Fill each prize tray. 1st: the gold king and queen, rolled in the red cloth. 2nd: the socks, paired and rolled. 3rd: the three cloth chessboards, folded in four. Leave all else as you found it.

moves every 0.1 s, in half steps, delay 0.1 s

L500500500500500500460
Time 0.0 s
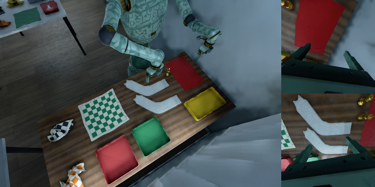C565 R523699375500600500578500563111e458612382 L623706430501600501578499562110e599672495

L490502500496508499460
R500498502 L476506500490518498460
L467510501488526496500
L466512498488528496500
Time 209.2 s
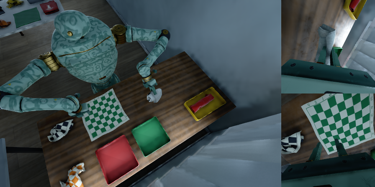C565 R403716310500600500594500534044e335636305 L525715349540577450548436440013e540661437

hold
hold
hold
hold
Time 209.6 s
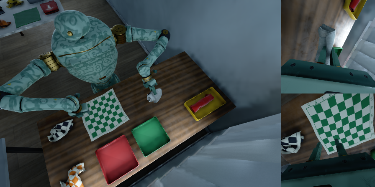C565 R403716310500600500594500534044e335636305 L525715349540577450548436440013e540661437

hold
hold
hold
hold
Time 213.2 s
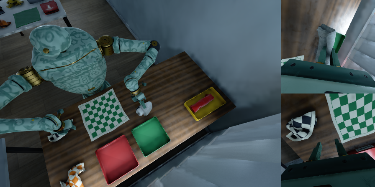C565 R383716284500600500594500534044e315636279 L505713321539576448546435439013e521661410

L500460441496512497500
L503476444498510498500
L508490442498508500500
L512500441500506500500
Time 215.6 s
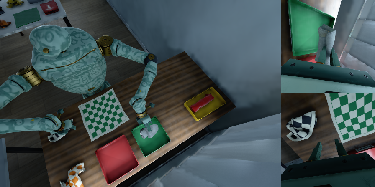C565 R383716283500600500594500534044e315636279 L513710282533576444538435434013e515661382

hold
hold
hold
hold
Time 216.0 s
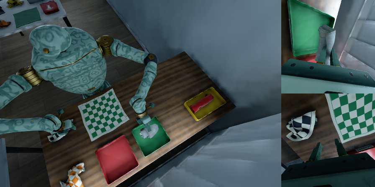C565 R383716283500600500594500534044e315636279 L513710282533576444538435434013e515661382

hold
hold
hold
hold
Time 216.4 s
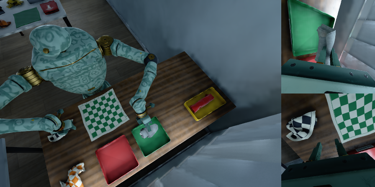C565 R383716283500600500594500534044e315636279 L513710282533576444538435434013e515661382

hold
hold
hold
L499518504502500502500
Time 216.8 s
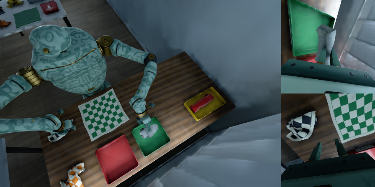C565 R383716283500600500594500534044e315636279 L513710282533576444538435434013e515661382

L497538506504500503500
L497542504506502503500
L500536498506502503500
L506532489504500503500
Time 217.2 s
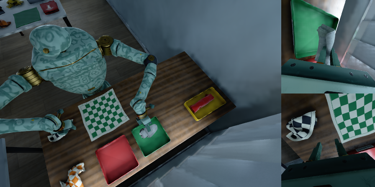C565 R383716283500600500594500534044e315636279 L513717283531579446539438432013e515664381

L514528478504500501500
L517524470504500501500
L519524469504500503500
L519524469504500503500
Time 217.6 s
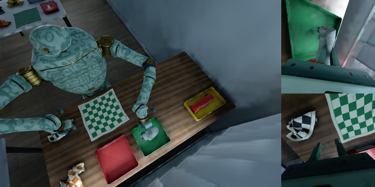C565 R383716283500600500594500534044e315636279 L515723278529581449541441430013e511667375

L517524470
L515524472
L515526472500500500500
L517526472502500500500
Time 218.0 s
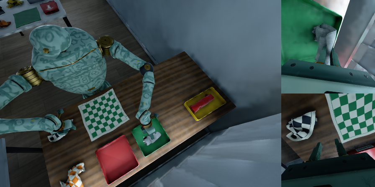C565 R383716283500600500594500534044e315636279 L519728272528582451541443429013e508669370

L514524476
L509514485
hold
hold
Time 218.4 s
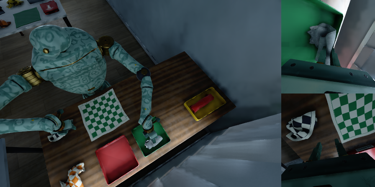C565 R383716283500600500594500534044e315636279 L522733267528583452542444428013e503672364

hold
hold
hold
hold
L497504508494500497500
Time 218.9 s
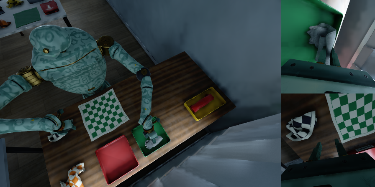C565 R383716283500600500594500534044e315636279 L522733267528583451542444428013e503672364

L493512515491500494500
L491516519489500492500e518504525
L489514518489502494500
L488510520491502494500
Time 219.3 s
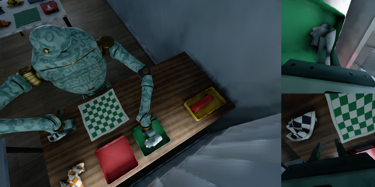C565 R383716283500600500594500534044e315636279 L520736270532577445539437433013e507674370

L488512520492500497500
L488510520494500497500
L488510522496500497500
L486510522496500497500
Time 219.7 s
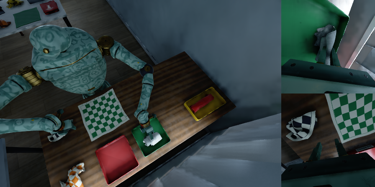C565 R383716283500600500594500534044e315636279 L517739274534574442537433436013e509676375

L488508520494500497500
L492504513
L497500506
hold
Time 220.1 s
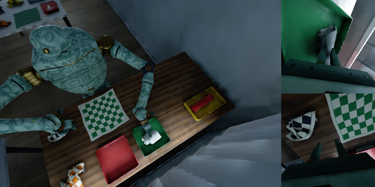C565 R383716283500600500594500534044e315636279 L516740277534572440537431438013e510677378

L500498500500500498500
hold
hold
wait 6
L494502511
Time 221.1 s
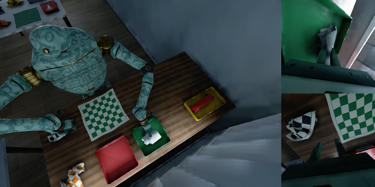C565 R383716283500600500594500534044e315636279 L516740277535572440536431438013e510677377

L489504518
L492502513
hold
hold
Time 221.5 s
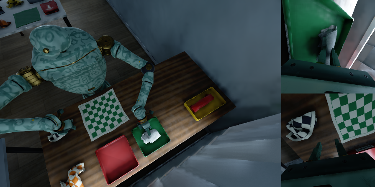C565 R383716283500600500594500534044e315636279 L515741279535572440536431438013e511678379

hold
L500498502
L500498502500500500540
L500494498
L503490494
L503492494
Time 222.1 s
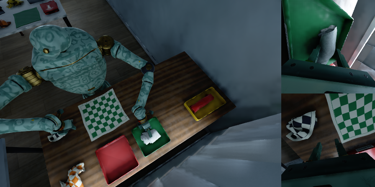C565 R383716283500600500594500534044e315636279 L515740279535572440536431438053e511678379

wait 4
L500498502
hold
hold
hold
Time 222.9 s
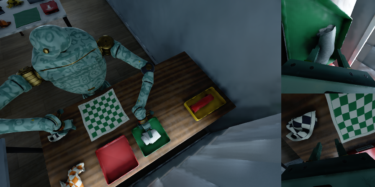C565 R383716283500600500594500534044e315636279 L515739278535572440536431438053e511677379

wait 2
L495488507
L491478515
L491472519
L489474516
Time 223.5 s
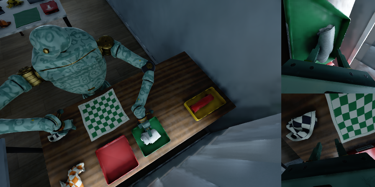C565 R383716284500600500594500534044e315636279 L514736281535572440536431438053e512676381

L489474516
L489474516
L491474519
L491476517
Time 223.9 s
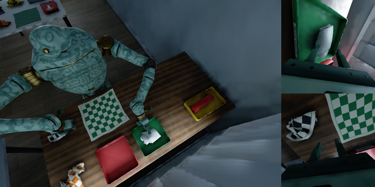C565 R383716283500600500594500534044e315636279 L512730285535572440536431438053e514673384

L494486509
L497496504
Le500492498
hold
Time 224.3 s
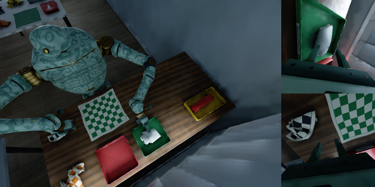C565 R383716283500600500594500534044e315636279 L511728286535572440536431438053e515672385

hold
hold
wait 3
R502500500500502500492 L497496504500500500495
R509504495500516500500 L483490517507500505500
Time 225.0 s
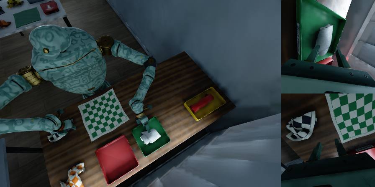C565 R383716283500600500594500534043e315636279 L511728286535572440536431438048e515671385

R518508491500530500500 L470484532515500509495
R522510488500536500495 L463484538518502511500
R524512488500536500500 L461486538520500512495
R524514490500538500500 L461490536520500512500
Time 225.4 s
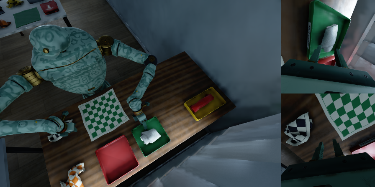C565 R388718281500600500599500510031e320638277 L504725293529581449541442430038e516667386

R524516490500538500500 L460492532520500512495
R524518490500536500500 L460498532520500512500
R524518490498536500500 L460500530520500512496
R522518490498536500500 L459504528520500512500
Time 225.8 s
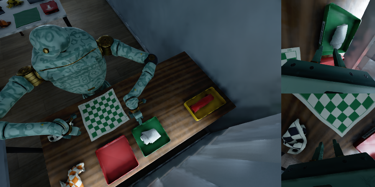C565 R393722279500600500598500482031e326641275 L495725300522590462545456422029e516664385

R522520491500536500500 L457508525520500512500
R522522491500538500500 L455514525520500512500
R524522490500538500500 L454516523520500512500
R524524492500536500500 L452518518518500511500
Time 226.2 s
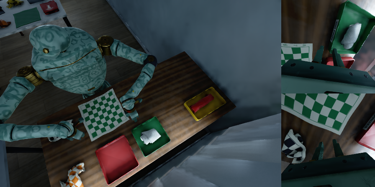C565 R398727276500600500589501455031e331645274 L486727305514596476548472417029e514663380

R523526494498536500500 L455522517518500511500
R522528491498536500500 L459526517520500512500
R521530493500536500500 L463528516520500512500
R521534493500536500500 L467532515516500511500
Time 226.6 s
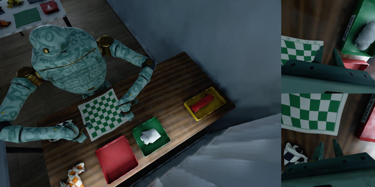C565 R403732275499600500576501435031e335649273 L478732308507599488550486414029e512664376

R523536494498536500500 L473536514513500508500
R523538494498538498500 L478544512511500506500
R521536495500534498500 L482548511509500506500
R512522498500520500500 L488532508
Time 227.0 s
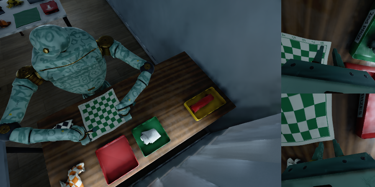C565 R408741273500600500555500417031e341655273 L472741311501600499550498414029e509668372

hold
L500498502500500500500
L500498500
hold
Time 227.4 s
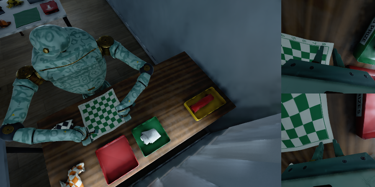C565 R409742273500600500550500414031e343658273 L471744312500600500550500414029e508670371

hold
hold
R498508500 L500508502
R498518500 L502518502
R498522500 L504522503
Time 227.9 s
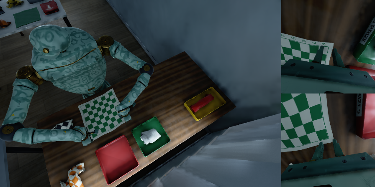C565 R409743273500600500550500414031e343658273 L471744312500600500550500414029e508671371

R498520500 L504520501
R498518500 L502520500
R498518500 L502520502
R500512500
